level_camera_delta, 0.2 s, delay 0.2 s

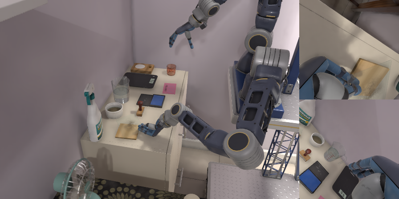R 150 442 1135, 0 100 0, -97 0 22, 81, tips 13 -10 103, 18 89 104, 3 90 105, -11 90 102. L -44 734 879, -93 7 35, -7 -100 3, 0, tips 14 -35 104, 17 -45 106, 1 -43 104, -10 -40 101. Camera 1580, 0 55 83, 100 0 0

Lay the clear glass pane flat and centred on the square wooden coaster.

R500500500500500500500 L502507499497500491500t503464475i498527484m503510495r500501499
